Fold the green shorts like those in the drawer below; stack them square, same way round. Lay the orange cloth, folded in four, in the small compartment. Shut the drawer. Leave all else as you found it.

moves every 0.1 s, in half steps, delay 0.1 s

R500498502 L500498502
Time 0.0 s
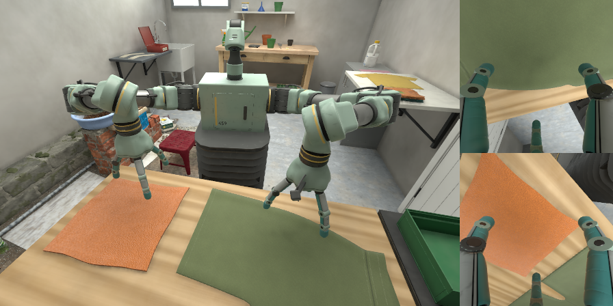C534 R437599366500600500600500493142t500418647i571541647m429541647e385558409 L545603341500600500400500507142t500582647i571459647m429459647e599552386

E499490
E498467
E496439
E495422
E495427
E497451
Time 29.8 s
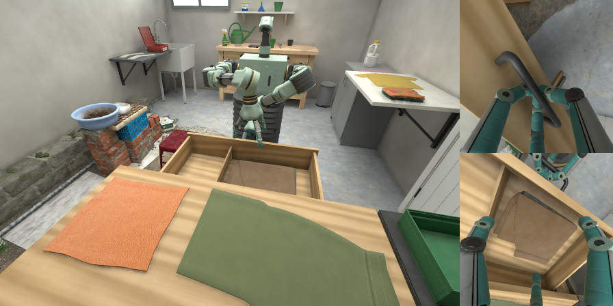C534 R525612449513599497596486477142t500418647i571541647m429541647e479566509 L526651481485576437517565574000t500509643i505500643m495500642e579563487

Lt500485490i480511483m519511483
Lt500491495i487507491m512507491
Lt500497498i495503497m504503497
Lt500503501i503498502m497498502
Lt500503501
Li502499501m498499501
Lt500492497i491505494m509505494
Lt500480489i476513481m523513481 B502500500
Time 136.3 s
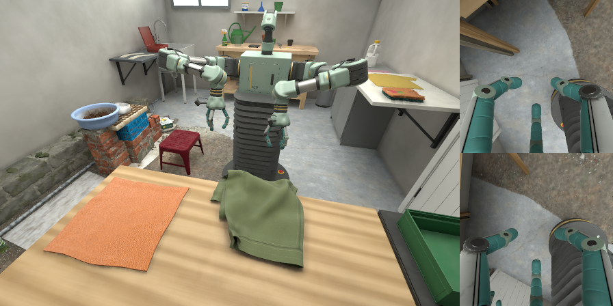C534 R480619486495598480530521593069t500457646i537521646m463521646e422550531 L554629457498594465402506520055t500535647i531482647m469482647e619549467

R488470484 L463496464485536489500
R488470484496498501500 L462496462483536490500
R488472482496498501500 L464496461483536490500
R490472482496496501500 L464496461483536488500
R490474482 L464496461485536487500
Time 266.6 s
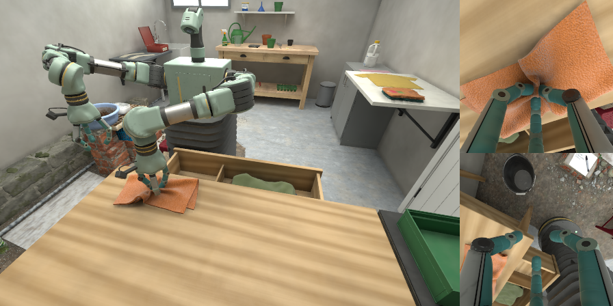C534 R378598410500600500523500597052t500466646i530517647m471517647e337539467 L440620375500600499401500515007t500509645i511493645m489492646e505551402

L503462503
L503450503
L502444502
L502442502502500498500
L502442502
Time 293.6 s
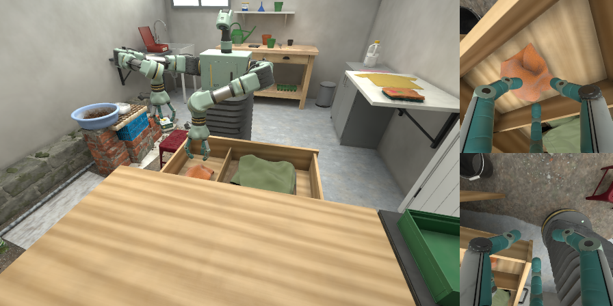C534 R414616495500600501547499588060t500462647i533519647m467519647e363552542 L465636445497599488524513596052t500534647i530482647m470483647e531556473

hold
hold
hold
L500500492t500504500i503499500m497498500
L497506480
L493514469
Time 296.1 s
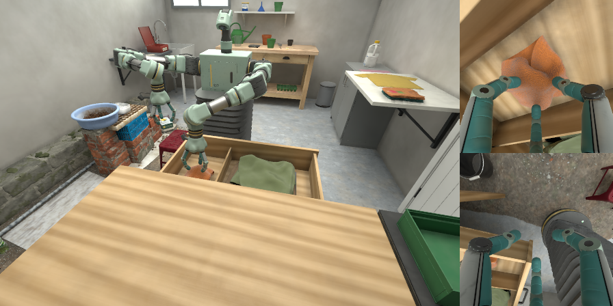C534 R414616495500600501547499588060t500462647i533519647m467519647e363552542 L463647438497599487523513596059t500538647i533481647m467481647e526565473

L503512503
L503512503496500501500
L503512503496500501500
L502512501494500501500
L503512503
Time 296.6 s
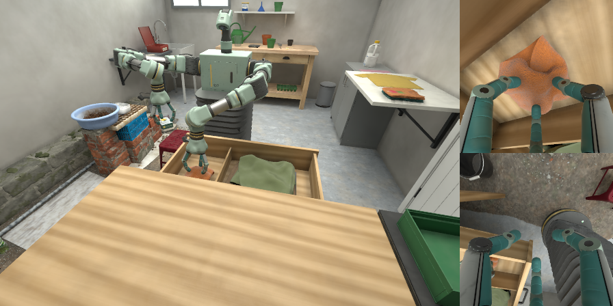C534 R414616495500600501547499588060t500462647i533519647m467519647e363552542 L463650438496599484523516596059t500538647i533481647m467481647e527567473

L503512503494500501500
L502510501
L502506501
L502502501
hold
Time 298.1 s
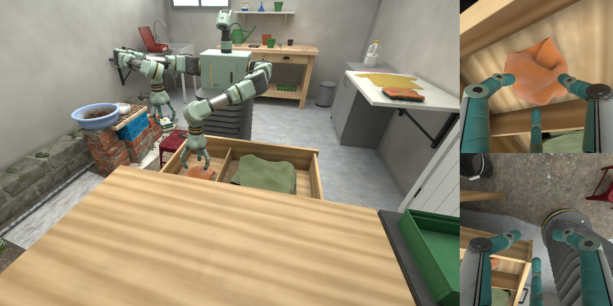C534 R414616495500600501547499588060t500462647i533519647m467519647e363552542 L463642437497599487503513599080t500548647i541476647m459476647e526563473

L501490496503464503500
L501492494503466503500
L501492494503466503500
L503494493503466505500
L503494493503464505500
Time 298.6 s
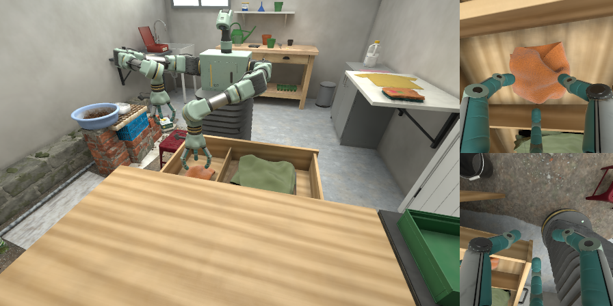C534 R414616495500600501547499588060t500462647i533519647m467519647e363552542 L462641436498599489476510597080t500548647i541476647m459476647e525563473

L503496493503466503500
L502496491503466503500
L501496494503466503500
L503496493503464503500
L501496494503464503500
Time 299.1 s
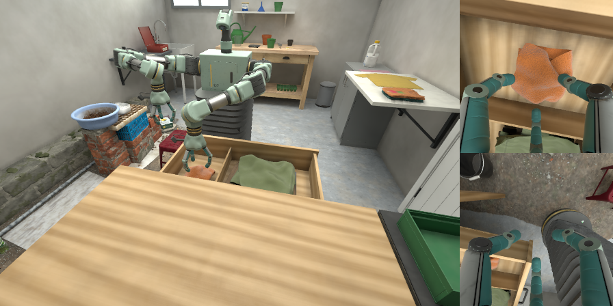C534 R414616495500600501547499588060t500462647i533519647m467519647e363552542 L462641434498600491452507587080t500548647i541476647m459476647e523564473

L503496493503466503500
L501496494500466502500
L501496496500466502500
L501498496500466502500
L503498493503466503500
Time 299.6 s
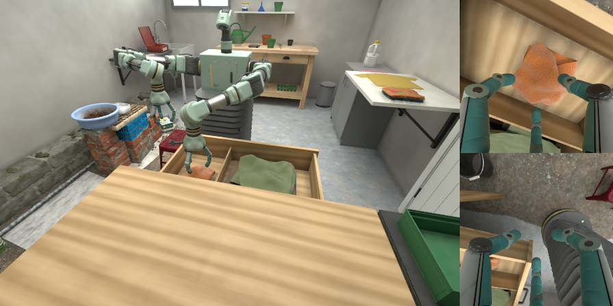C534 R414616495500600501547499588060t500462647i533519647m467519647e363552542 L462641432498600492431505572080t500548647i541476647m459476647e522565474

L503498493503464503500
L501496494502464501500
L501496494500464502500
L501496494500466502500
L503498493501466504500
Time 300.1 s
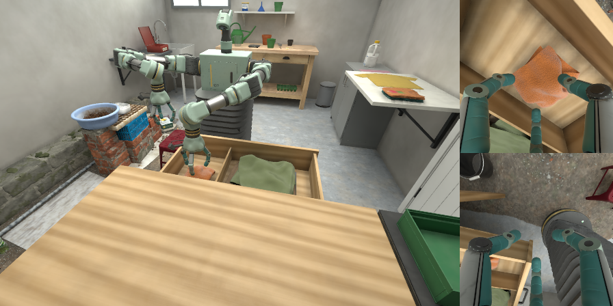C534 R414616495500600501547499588060t500462647i533519647m467519647e363552542 L462641430499600493414502551080t500548647i541476647m459476647e519566474

L501498494503466503500
L503498493502466501500
L501496494502466501500
L501496494500466502500
L501496496500468502500
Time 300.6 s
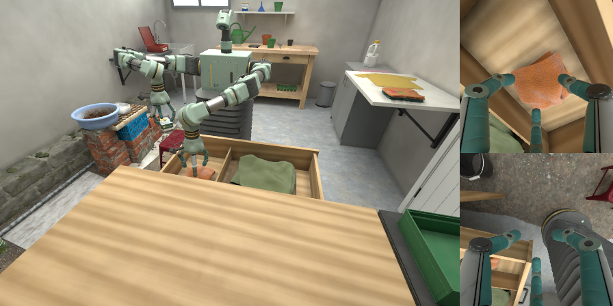C534 R414616495500600501547499588060t500462647i533519647m467519647e363552542 L462641428499600494404500528080t500548647i541476647m459476647e517568475

L501498498500474502500
L503498497500480502500
hold
hold
hold
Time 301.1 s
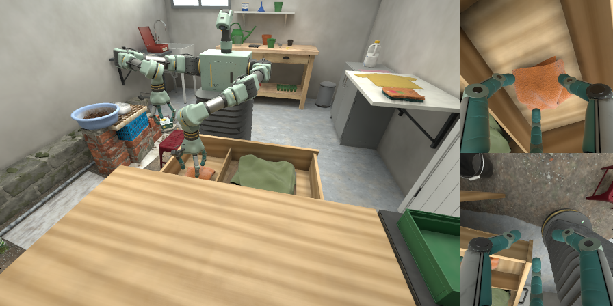C534 R414616495500600501547499588060t500462647i533519647m467519647e363552542 L461641427498600494401499515080t500548647i541476647m459476647e516569476

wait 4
L505498503
hold
hold
hold
L502496508500494500500t500497500i497501500m503502500
L501496512500486498500t500494499i492504499m508505499
L498496517500478498500t500497500i497501500m502502500
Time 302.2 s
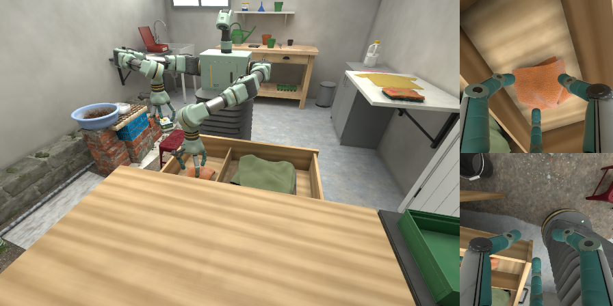C534 R414616495500600501547499588060t500462647i533519647m467519647e363552542 L461641427498600494401499513077t500547647i540477647m460476647e516568475

L498498519499472496500t500492499i491505499m509505499
L497498521499466496500t500501500i502499500m498499500
L497498521499462496500
L495496522499460496500
L495496522499460496500
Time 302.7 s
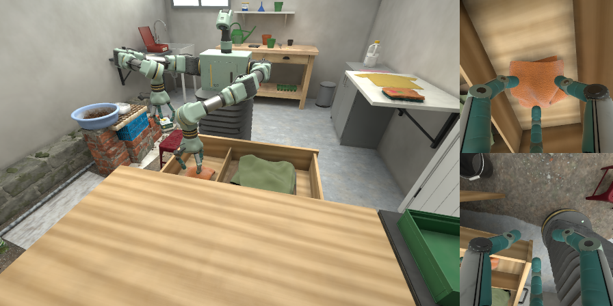C534 R414616495500600501547499588060t500462647i533519647m467519647e363552542 L461641431503600494401502490070t500544646i537478646m463479646e515567476

L496498519499460496500e483512506
L498498519499460496500
L498500517499460496500
L498500517499460496500
L497500515499460496500
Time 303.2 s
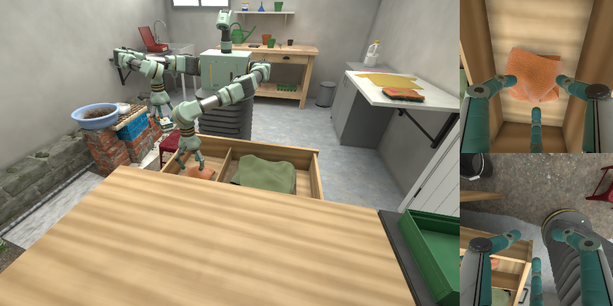C534 R414616495500600501547499588060t500462647i533519647m467519647e363552542 L459641434507600495408505461072t500545646i538478646m462478646e512568477

L499500513499460496500
L499500513499460496500
L500502510499460496500
L502502510499460496500
L502502508499462496500
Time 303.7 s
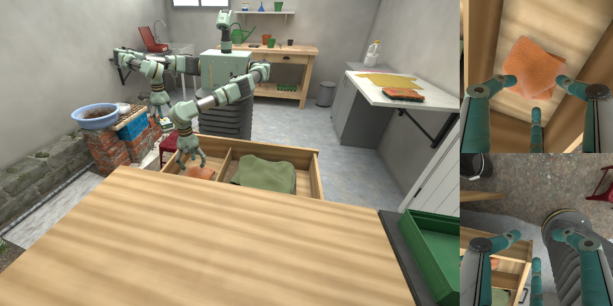C534 R414616495500600501547499588060t500462647i533519647m467519647e363552542 L458642437512599497424507435072t500545646i538478646m462478646e509569478

L502502508499462496500
L501506506499462496500
L501516506499468496500
L503528503500478498500
L503540503
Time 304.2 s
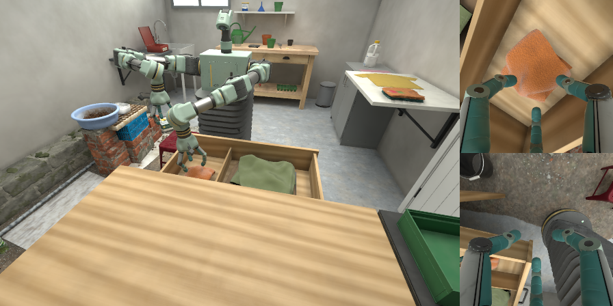C534 R414616495500600501547499588060t500462647i533519647m467519647e363552542 L458644437515599500445509417072t500545646i538478646m462478646e504572480

L505544503500496500500
L503532503
L505516503
hold
hold
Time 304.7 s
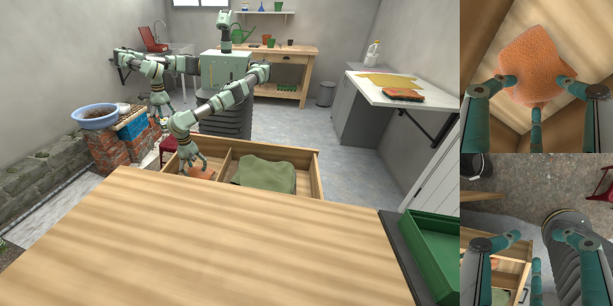C534 R414616495500600501547499588060t500462647i533519647m467519647e363552541 L458651437515599501447509415072t500545646i538478646m462478646e502577482

hold
L503498505
L503500505
L503504505
L505506503
L505508503
L505508503
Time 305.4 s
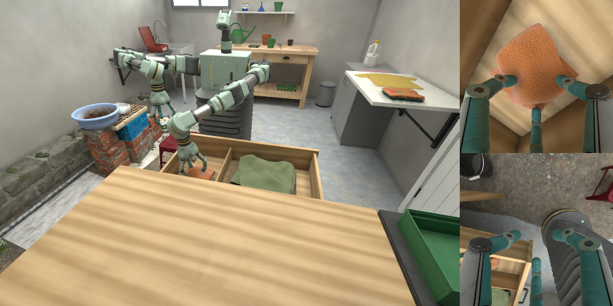C534 R414616495500600501547499588060t500462647i533519647m467519647e363552541 L458652437515599501447509416072t500545646i538478646m462478646e502578482

L503508505
L503504505
L503502505
hold
hold
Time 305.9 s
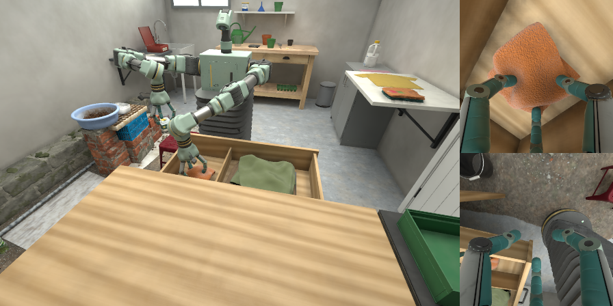C534 R414616495500600501547499588060t500462647i533519647m467519647e363552541 L458654437515599501447509416072t500545646i538478646m462478646e502579482

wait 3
L505496505500500498500t500502500i502499500m498499500
L506496507499502496500t500504500i504498500m496498500
L506496507499502494500
L506496507t500504500i504498500m496498500
L508496506
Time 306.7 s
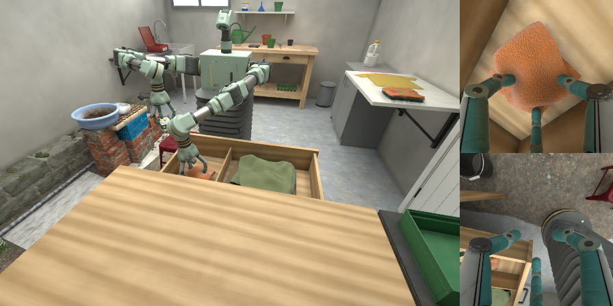C534 R414616495500600501547499588060t500462647i533519647m467519647e363552541 L458654438518598500447510416079t500548646i541476646m459476646e500579483

L508498508t500504500i503498500m497498500
L508496508
L508496508t500504500i503498500m497498500
L508496508m497498500
L506498509498502499500t500503500i503498500m497498500
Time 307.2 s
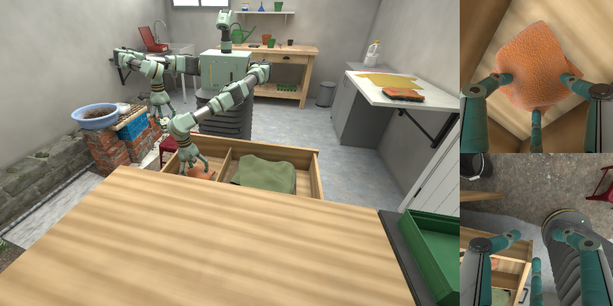C534 R414616495500600501547499588060t500462647i533519647m467519647e363552541 L459654439518598500447510416088t500553646i545474646m455474646e503578482

L506498509i503498500m497498500
L506496509t500503500i503498500m497498500
Lt500503500i503498500m497498500
L506496507
L506498507
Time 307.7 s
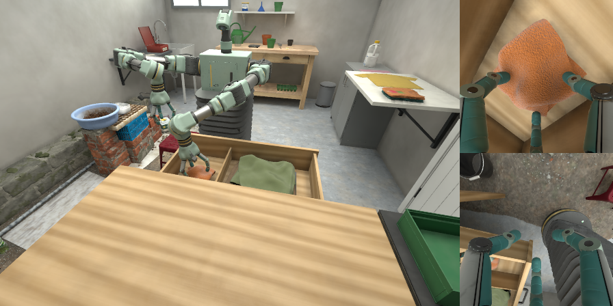C534 R414616495500600501547499588060t500462647i533519647m467519647e363552541 L460654440519598499446509416097t500557646i549472646m451472646e504578481

hold
hold
hold
hold
L502492501503500497500
L502486501507500494500t500498500i498501500m501501500
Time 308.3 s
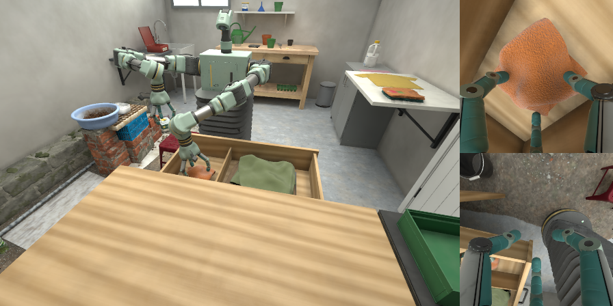C534 R414616495500600501547499588060t500462647i533519647m467519647e363552542 L460654440519598499446509416099t500557646i550471646m450471646e504577481

L498486500506500492500t500494500i493504500m506504500
L498490500504500491500t500490500i489507500m511506500
Lt500500501i500500501m501500500
Le472524523
Lt500505500m495497500
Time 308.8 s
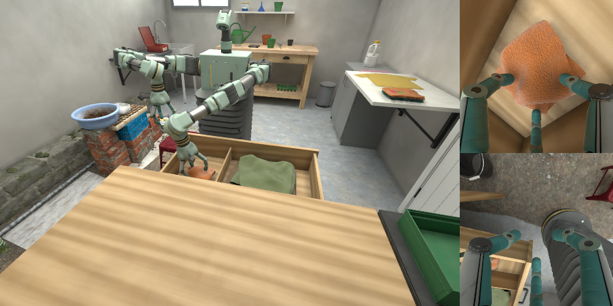C534 R414616495500600501547499588060t500462647i533519647m467519647e363552541 L459653439524597503447515417086t500552647i544475647m456474646e494581487

hold
Le497518505
hold
hold
Le496516507
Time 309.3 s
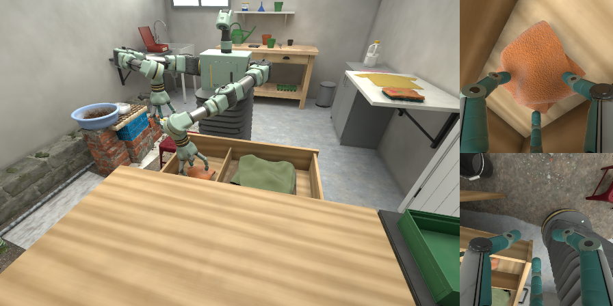C534 R414616495500600501547499589060t500462647i533519647m467519647e363552541 L459653439524597503447515417094t500555646i547472647m453472646e495583487

hold
Lt500497500i499501499m502501500
L506500507500500498500t500496500i497502499m504503500
L504498507t500498500i500500499m501501500
L503496505t500498500i498501500m502502500e477490516
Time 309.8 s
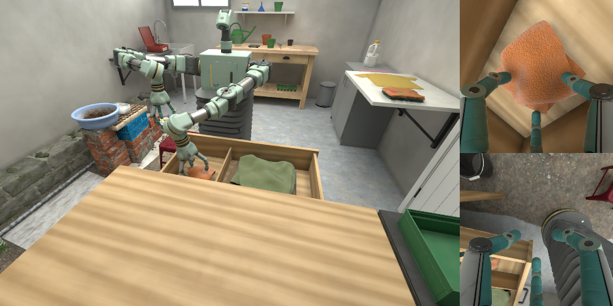C534 R414616495500600501547499588060t500462647i533519647m467519647e363552541 L459653439524597503447516417089t500553646i546474646m455474646e494585488

L505492503t500491500i489506500m510506500
Lt500485499i481511498m519511498
L507494504498498500500t500482498i479512496m521512496
Lt500505500i506497500m494496500
hold
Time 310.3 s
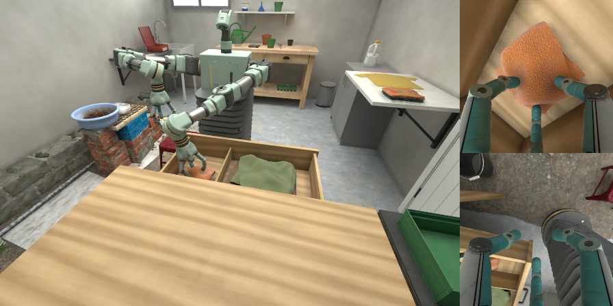C534 R414616495500600501547499588060t500462647i533519647m467519647e363552541 L459653439525597502447516416051t500537645i528484644m473484644e493583488

hold
hold
hold
L505498505t500495500i495502500m504503500
L502500501498498500500i495502500m504503500e452506540
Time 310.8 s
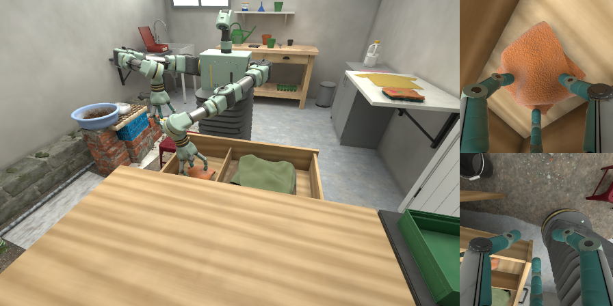C534 R414616495500600501547499588060t500462647i533519647m467519647e363552541 L459653439525597502447515416082t500549646i543476646m457475646e493583488

Lt500495500i496502500m504503500e445510548
L504498507498498500500t500495500i496503500m504502500e455508537
Lt500495500i496503500m504502500
Lt500499500i499501500m501500500
Lt500487497i484509496m516509496
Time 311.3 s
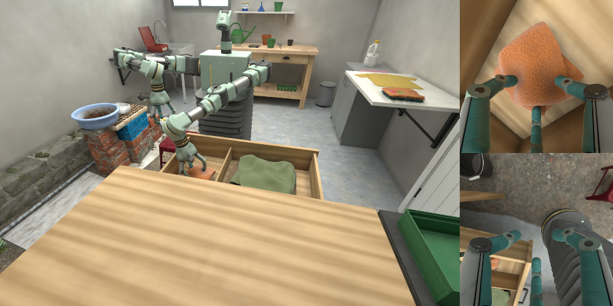C534 R414615495500600501547499588060t500462647i533519647m467519647e363551541 L459653438525597501448514416067t500541646i536479646m463479646e485584495

Lt500476493i471517489m530517489
Lt500497500i496502500m504502500
L506496507t500493500i493504499m507504499
Lt500493500i494503500m506503500
Lt500491498i492505498m508505498
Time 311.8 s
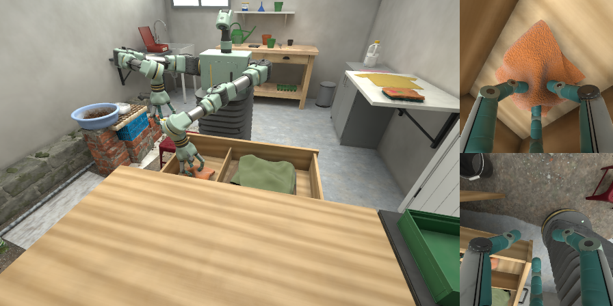C534 R414616495500600501547499588060t500462647i533519647m467519647e363552541 L459653438525597501448514416034t500528644i521488643m479488643e485585495

Lt500497500i497502500m503502500
Li501499502m498499502
Lt500501502i502499503
Lt500501501i503498502m497498502
Lt500500501
Lt500500501
Li501499501m498499501
Lt500501501i501499501
hold
Lm499500501
hold
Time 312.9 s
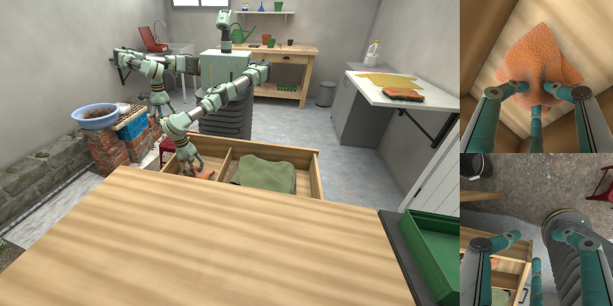C534 R414616495500600501547499588060t500462647i533519647m467519647e363552541 L459653438525597501448514416030t500523646i519488646m480488646e485585495

hold
L505498505i501500500e524498480
L505498503499500504500t500501500i502499500m499499500e562492451
L508496506500500508500t500502500i503499500m498499500
L512496507499502515500t500503500i503499500m498498500
L512496509500502518500
L508496508499502523500
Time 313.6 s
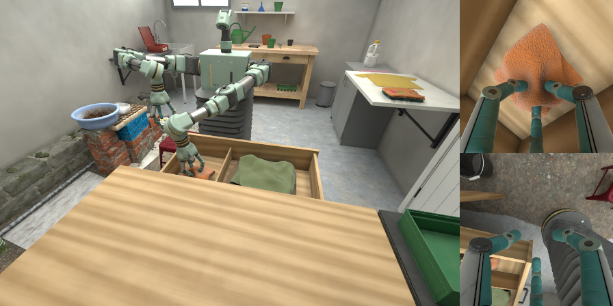C534 R414616495500600501547499588060t500462647i533519647m467519647e363551541 L459653438520598501448511416035t500526646i522487646m478487646e503582482

L506496509499502523500
L506498507499502523500
L505498505501502520500
L505498503500502516500
L505496503501500512500
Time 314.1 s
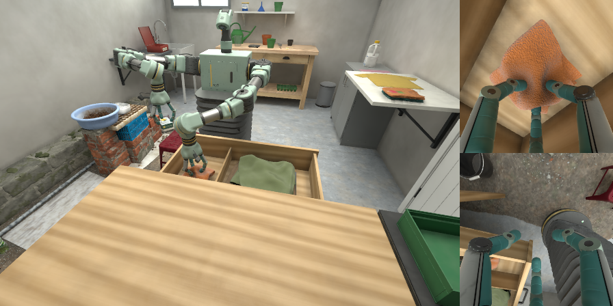C534 R414616495500600501547499588060t500462647i533519647m467519647e363552542 L460653439504600500445502416036t500527646i523487646m478487646e517584476

L503496503500500508500
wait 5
L502498501
hold
hold
L502498501
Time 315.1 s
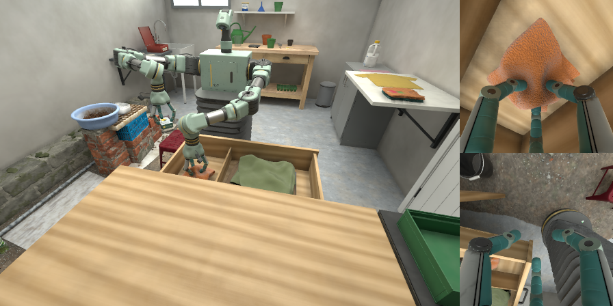C534 R414616495500600501547499588060t500462647i533519647m467519647e363551542 L460653439500600500445500416036t500527646i523487646m478487646e520584475

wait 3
L502500501
L502504501
L502508501500502500500
L503508503
L503506503
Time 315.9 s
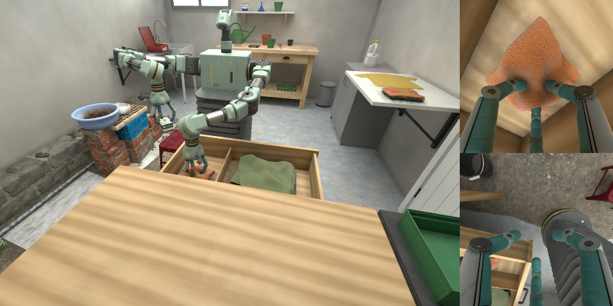C534 R414616495500600501547499588060t500462647i533519647m467519647e363551541 L460655439500600500445500417036t500527646i523487646m478487646e519585476

Li500500501
L502502501
L502502501i500499501
hold
L503502503
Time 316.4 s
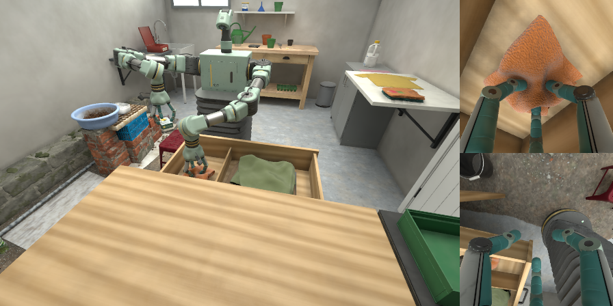C534 R414616495500600501547499588060t500462647i533519647m467519647e363551541 L460656439500600500444500417036t500526646i523487647m478486646e519586476

hold
L503502503
L502502501
Lt500500501
L502502501
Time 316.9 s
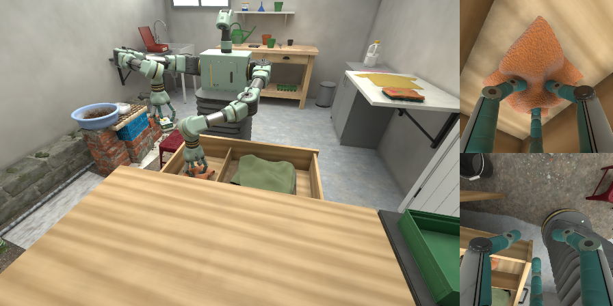C534 R414616495500600501547499588060t500462647i533519647m467519647e363552541 L460656439500600500444500417036t500526646i523487647m478486646e519586476

L503496503m499500501
hold
Lm499501501
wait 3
Lt500503500i503498501m497499500
L502500501t500504499m496498499
Lt500504499i504497500
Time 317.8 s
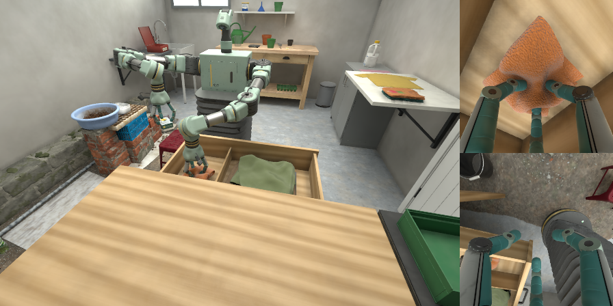C534 R414616495500600501547499588060t500462647i533519647m467519647e363552541 L460656439500600500444500417038t500527647i523487647m476487647e519586476

hold
Lt500505500i506496500m496497500
Lt500505500m496497500
Lt500507500i508495500m494496500
Lt500506500m495497500
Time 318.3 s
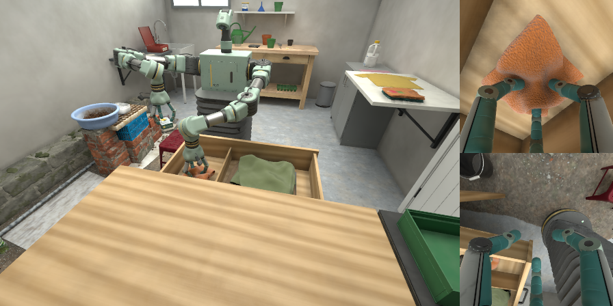C534 R414616495500600501547499588060t500462647i533519647m467519647e363551541 L460656439500600500444500417048t500533646i527484646m472484646e519586476

Lt500508501i509494501m495497501
Li508495501m498499501
Lt500507501i510494501m498499501
Lm499499500
Lt500507500i510494500m497498500
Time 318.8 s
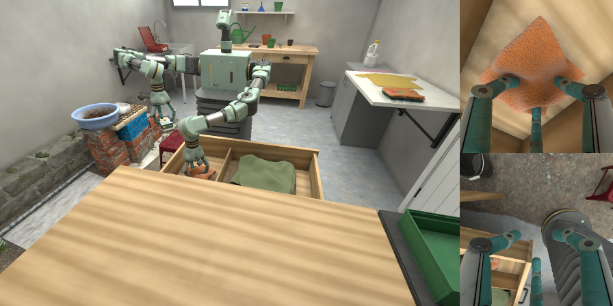C534 R414616495500600501547499588060t500462647i533519647m467519647e363551541 L460656439500600500444500417064t500541647i535479646m467481647e519586476

hold
Lt500507500i509495500m495497500
hold
Lt500507500i508495501m495497500
hold
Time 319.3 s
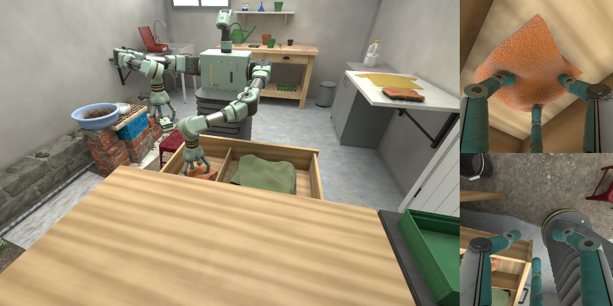C534 R414616495500600501547499588060t500462647i533519647m467519647e363551541 L460656439500600500444500417078t500549647i542476646m462478647e519586476

Lt500503500
Lt500496500i496502500m506504499
Lt500486498i483510497m517510496
Lt500476496i470517493m528516491
Lt500475495i469517491m527516490
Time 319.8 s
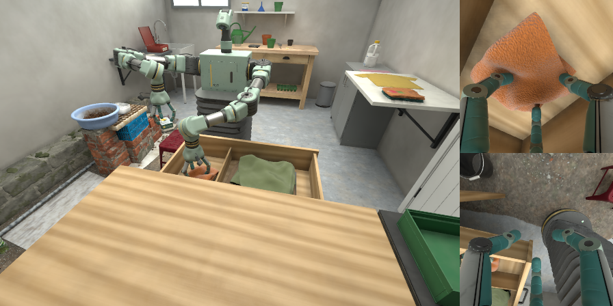C534 R414616495500600501547499588060t500462647i533519647m467519647e363551541 L460656439500600500445500417065t500544646i537479646m470483645e519586476

Lt500485498i483510496m515508496
Li496502500m504502502
Lt500499502i502499504m498499505
hold
Li502499502m498499502
